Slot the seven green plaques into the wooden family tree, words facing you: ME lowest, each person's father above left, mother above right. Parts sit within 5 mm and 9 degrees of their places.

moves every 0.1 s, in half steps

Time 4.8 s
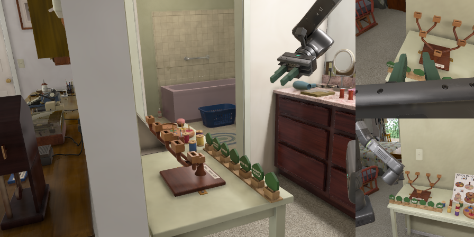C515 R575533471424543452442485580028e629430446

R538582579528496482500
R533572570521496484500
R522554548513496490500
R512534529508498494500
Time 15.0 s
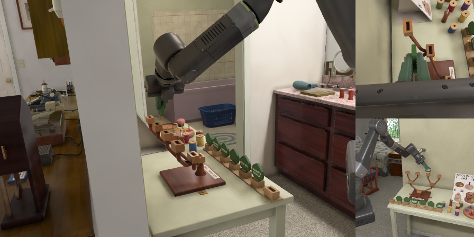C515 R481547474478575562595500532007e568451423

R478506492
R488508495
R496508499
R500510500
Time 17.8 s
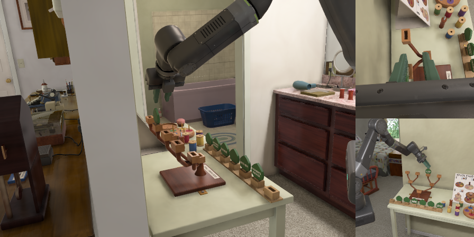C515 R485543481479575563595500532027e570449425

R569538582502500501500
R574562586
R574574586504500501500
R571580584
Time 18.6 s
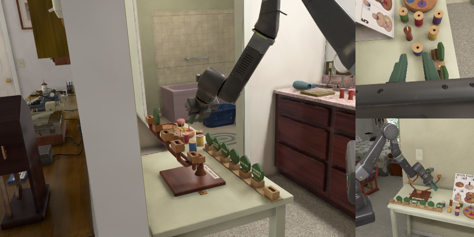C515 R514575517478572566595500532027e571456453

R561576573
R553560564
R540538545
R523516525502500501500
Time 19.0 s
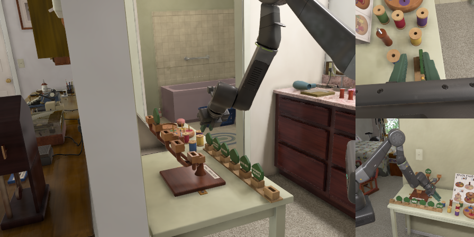C515 R523586529478572566595500532027e574463470

R509504511
hold
hold
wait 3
R500496497
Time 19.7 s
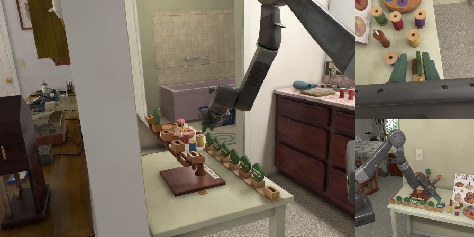C515 R525587530478572566595500532027e574464472

hold
hold
hold
R503506500
R507516501
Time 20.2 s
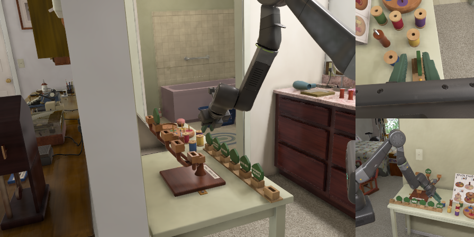C515 R525588530478572566595500532027e574464472

R509528502
R512538502
R507534501
R503522500502500501473
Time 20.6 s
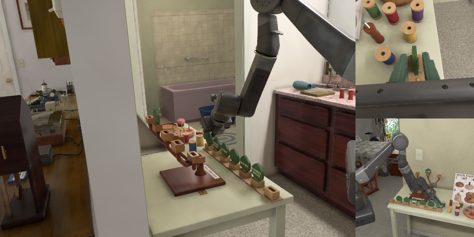C515 R526595531478572566595500532027e572469476

R501508498
hold
hold
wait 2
R501496498
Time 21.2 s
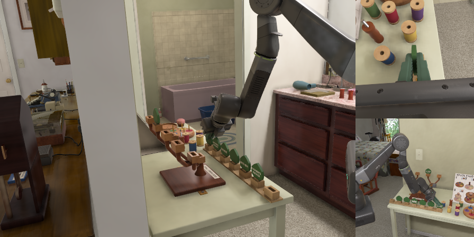C515 R526595531478571567595500532007e572470477

R501484498
R500466494
R493448478
R484434454
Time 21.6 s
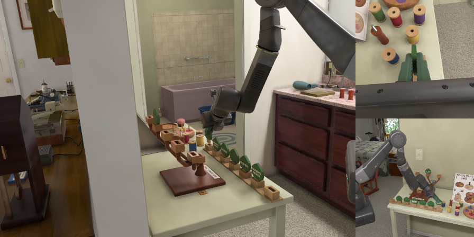C515 R525587528477571566595500532007e574465473

R472426429
R463426408
R460428395
R459432391
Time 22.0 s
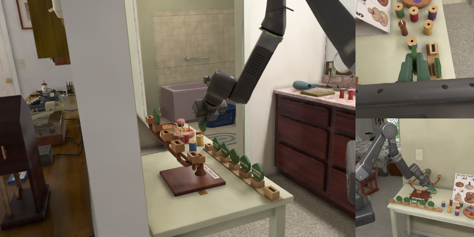C515 R517572508477571567595500532007e573454453

R457436390
R457440390
R456442389
R457444387
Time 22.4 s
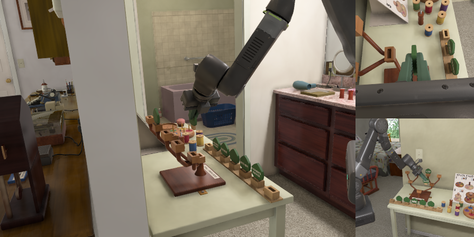C515 R507559484477571567595500532007e575447433

R457444387
R458448388
R459454394
R463464405
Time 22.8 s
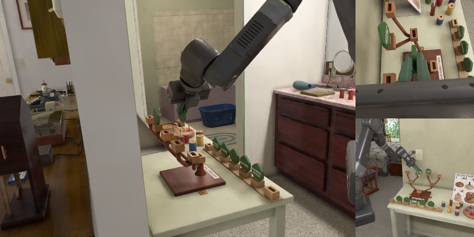C515 R498549460478571567595500532007e577445417

R473476430
R484486457
R493494481
hold
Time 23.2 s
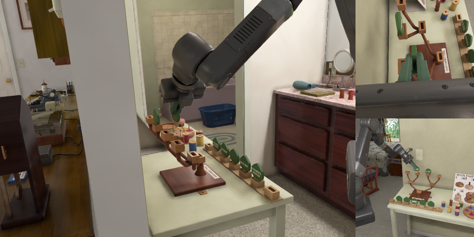C515 R494546451478571567595500532007e576445412

hold
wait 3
R505498504
hold
hold
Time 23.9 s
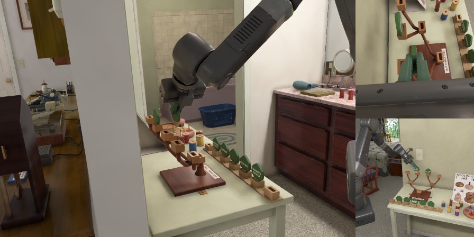C515 R495546452478571567595500532007e576445412

hold
R493500496
R480502493
R472504489
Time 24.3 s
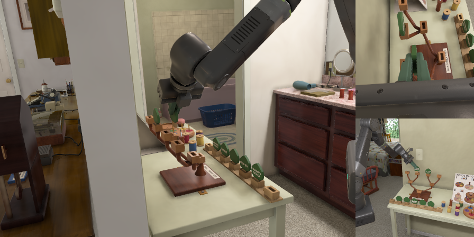C515 R492547451478571567595500532007e575446411

R471506488
R478506492
R487506497
R496508499
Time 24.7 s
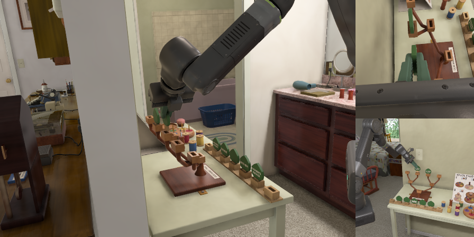C515 R487549449478571567595500532007e571449410

R500508500
R503512500
R503514500
R503516500
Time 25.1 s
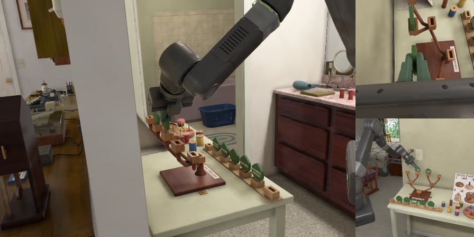C515 R487551449478571567595500532007e569451410

R504514501
hold
R502502501
R502502501498500499500
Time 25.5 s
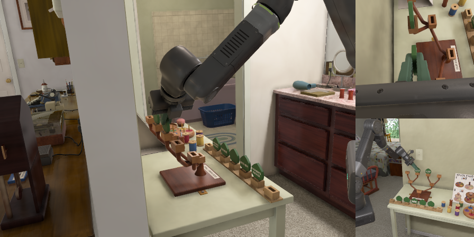C515 R487553449477571567595500532007e568451410

hold
hold
R502498501500500500500
hold
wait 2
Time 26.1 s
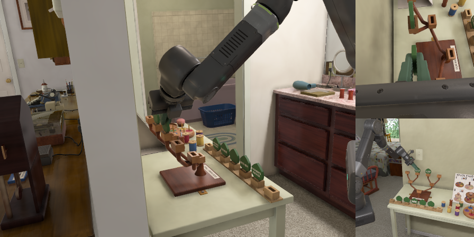C515 R487553449478571567595499532007e568452410

R503498500500500500520
hold
hold
hold
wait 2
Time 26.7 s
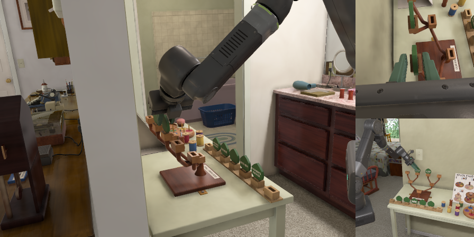C515 R487553449478571567595499532027e568452410

hold
R503488503499500502500
R503474503
R509456505
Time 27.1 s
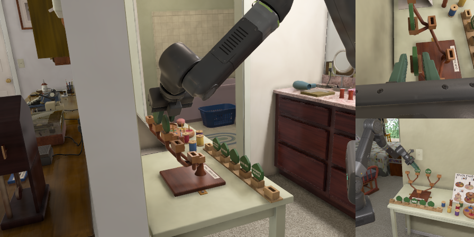C515 R487551449478572566595500532027e570450410

R518446510
R536462523
R552492534497500500500
R568528547
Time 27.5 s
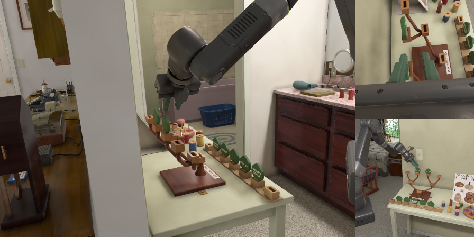C515 R493544453478572566595500532027e577445413

R581554553498500499500
R585570554498500499500
R585576551497500500500
R582580549496500499500
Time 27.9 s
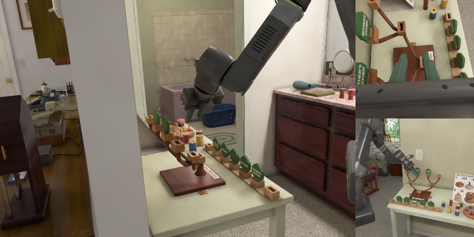C515 R508556463478573565595500532027e578443420

R582582546
R585580546497500500500
R586580544
R581572540497500500500
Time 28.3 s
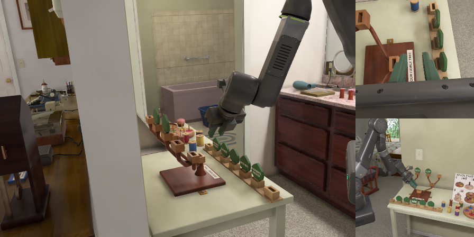C515 R528576475478574563595501532027e574448433

R574564534
R556546524498498499500
R536528513498498499500
R519510506
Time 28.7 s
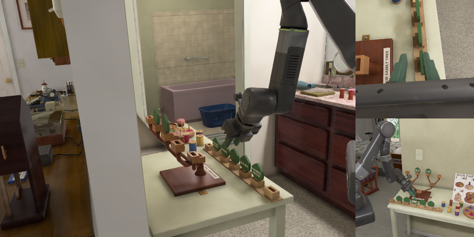C515 R540586480478575562595500533027e571453446

hold
R502498501
hold
hold
